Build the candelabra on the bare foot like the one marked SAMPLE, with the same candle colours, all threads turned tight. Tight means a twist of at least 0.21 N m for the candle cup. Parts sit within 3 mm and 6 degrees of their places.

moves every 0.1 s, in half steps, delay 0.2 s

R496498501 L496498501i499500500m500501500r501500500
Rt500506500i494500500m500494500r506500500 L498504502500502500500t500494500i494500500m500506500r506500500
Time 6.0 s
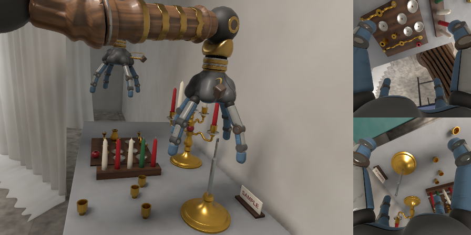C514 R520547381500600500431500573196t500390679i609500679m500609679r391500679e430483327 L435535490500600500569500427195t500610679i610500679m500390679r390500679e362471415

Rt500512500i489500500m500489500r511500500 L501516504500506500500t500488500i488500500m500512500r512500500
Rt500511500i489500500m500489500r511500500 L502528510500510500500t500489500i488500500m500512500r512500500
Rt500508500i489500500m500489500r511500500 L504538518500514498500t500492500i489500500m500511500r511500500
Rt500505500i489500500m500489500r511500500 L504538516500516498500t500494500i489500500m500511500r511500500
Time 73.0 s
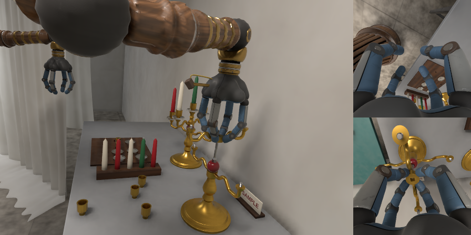C514 R533548400500600500554500584027t500478678i524500678m500525678r477500678e465488321 L341553548500600500496500600059t500540679i539500679m500461679r461500679e237493546

hold
hold
R498510498
R498526498
R496540499
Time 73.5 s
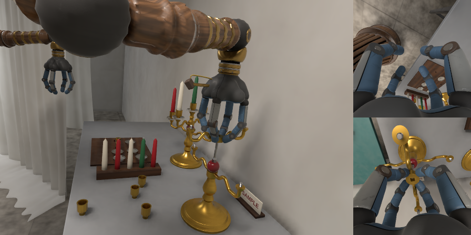C514 R534549400500600500554500584027t500478678i524500678m500525678r477500678e465488321 L341553548500600500496500600059t500540679i539500679m500461679r461500679e237493546

R498548498e496518509
R498550500e496518509
R498544500e496518509
R496532499
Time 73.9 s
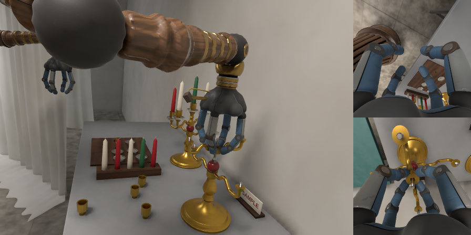C514 R534559400500600500554500584027t500478678i524500678m500525678r477500678e464492322 L341553548500600500496500600059t500540679i539500679m500461679r461500679e237493546

R496516499
R496504499
hold
hold
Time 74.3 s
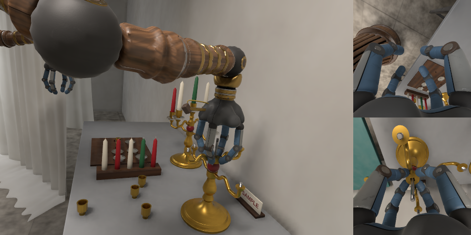C514 R534566400500600500554500584027t500478678i524500678m500525678r477500678e462495323 L341553548500600500496500600059t500540679i539500679m500461679r461500679e237493546

R498498500t500509496i488500494m500486494r514500494
Rt500500501i499500500m500499500r501500500
Rt500499500i501500500m500501500r499500500
R498494498t500499499i501500499m500501499r499500499
R498476498t500498499i502500499m500502499r499500499
R498452498t500498499i502500499m500502499r498500499
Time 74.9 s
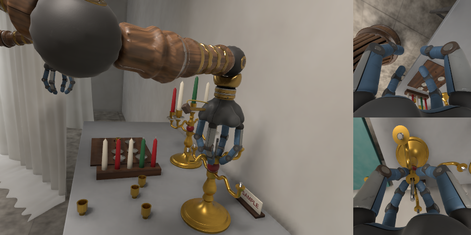C514 R533565400500600500554500584031t500476679i526500679m500527679r475500679e463495323 L341553548500600500496500600059t500540679i539500679m500461679r461500679e237493546

R498426500t500491500i508500501m500508500r492500500
R495412505i506500501m500506500e520456499
R490422521i505500501m500504501
R483446541
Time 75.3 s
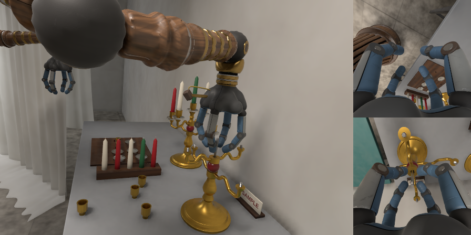C514 R533553400501600500554499584042t500470678i530500678m500531678r470500678e464492322 L341553547500600500496500600059t500540679i539500679m500461679r461500679e237493546

R465476561
R447502574e515510538
R435520576e509520539
R431528573e505528540
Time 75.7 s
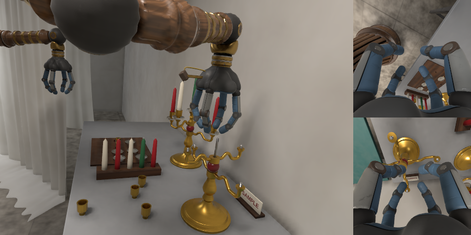C514 R528544411501600500554500584048t500467678i533500679m500534679r467500679e468487325 L341553548500600500496500600059t500540679i539500679m500461679r461500679e237493546

R428532572e503532540
R426534572e502532545
R426534572e502530547
R428534572
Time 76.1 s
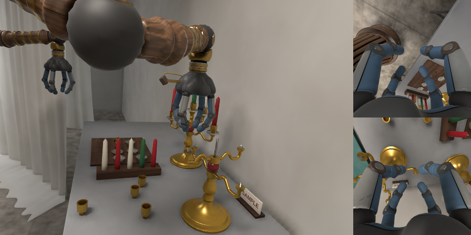C514 R513551428501600500554500584048t500467678i533500679m500534679r467500679e469492333 L341553548500600500496500600059t500540679i539500679m500461679r461500679e237494546

R428534572
R428532572
R426532570e501524557
R428532570e499522560
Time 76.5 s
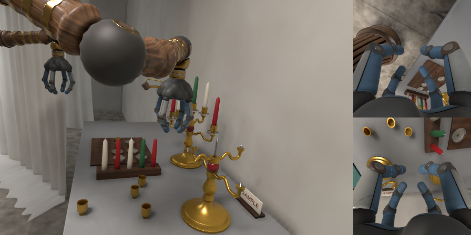C514 R497559444500600500554500584048t500466678i533500679m500534679r467500679e469499343 L341553548500600500496500600059t500540679i539500679m500461679r461500679e237494546

R428532572e496524564
R428532572500498502500e495524567
R428530572e493524569
R428530572e491522570
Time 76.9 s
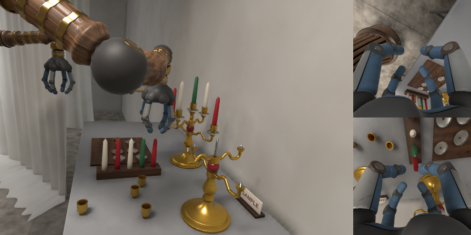C514 R481566461500600499554500584048t500466678i533500679m500534679r467500679e468505356 L341553548500600500496500600059t500540679i539500679m500461679r461500679e237493546

R429530574e488520573
R431526575e487516577
R433526575e485516577
R433528575e481514578
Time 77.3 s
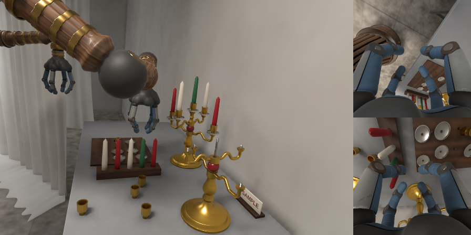C514 R466573478500600499553501585048t500466678i533500679m500534679r467500679e467510372 L341553548500600500496500600059t500540679i539500679m500461679r461500679e237493546

R433528575e479512579
R433528575e475510580
R433532575e471508580
R435534574504498499500e467506579
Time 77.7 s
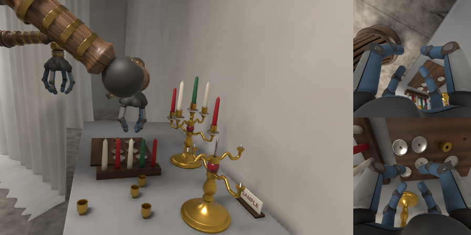C514 R451580495500600499553501585048t500466678i533500679m500534679r467500679e463513390 L341553548500600500496500600059t500540679i539500679m500461679r461500679e237493546

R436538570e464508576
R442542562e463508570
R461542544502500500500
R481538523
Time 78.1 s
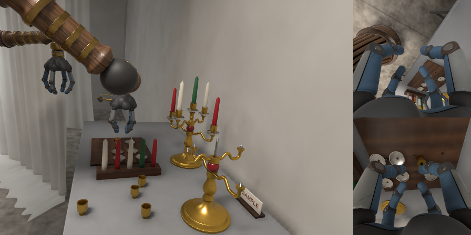C514 R436588512500600499553501585048t500466678i533500679m500534679r467500679e456514408 L341553548500600500496500600059t500540679i539500679m500461679r461500679e237493546

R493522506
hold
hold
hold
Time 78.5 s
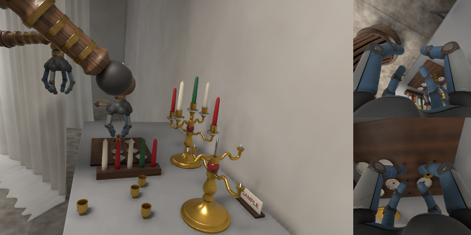C514 R432595517500600499553501585048t500466678i533500679m500534679r467500679e451516415 L341553548500600500496500600059t500540679i539500679m500461679r461500679e237493546

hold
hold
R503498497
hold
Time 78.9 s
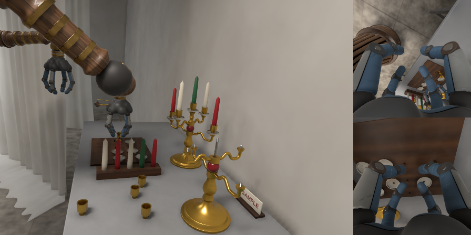C514 R432595517500600500553500585048t500466678i533500679m500534679r467500679e451516415 L341553548501600500496500600059t500540679i539500679m500461679r461500679e237493546

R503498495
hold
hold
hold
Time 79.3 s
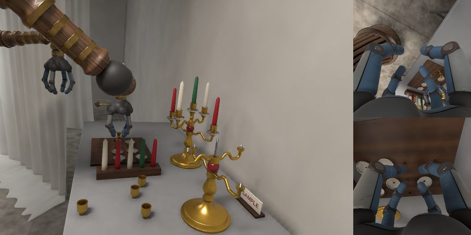C514 R433595517500600500553500585048t500466678i533500679m500534679r467500679e451516414 L341553548501600500496500600059t500540679i539500679m500461679r461500679e237493546

R495494513i499500500m500498499r501500500
R491490533t500504498i493500497m500492497r507500497
R486484556t500501500i498500500m500497500r502500500
R482482572t500503499i496500498m500496498r504500498
R482486574t500507497i489500495m500489495r511500495e471466579
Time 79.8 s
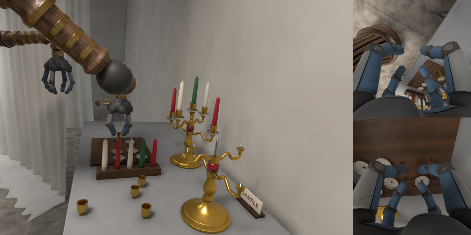C514 R432594521500600500553500585044t500467678i532500678m500531678r468500678e450515418 L341553548500600500496500600059t500540679i539500679m500461679r461500679e237493546

R486496563t500499501i501500501m500500501r499500501e471470568
R490510539t500502500i496500499m500496499r504500499e473484545
R495520515t500497503i507500504m500507504r493500504
R500516502
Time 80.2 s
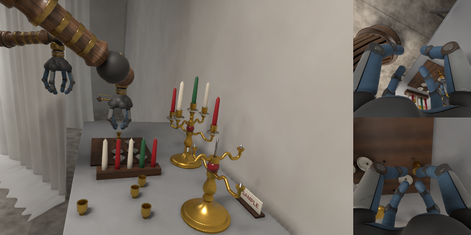C514 R429592537500600499553501585032t500472676i524500675m500523675r476500675e444508435 L341553548500600500496500600059t500540679i539500679m500461679r461500679e237494546

Rt500498501m500506502
hold
hold
hold
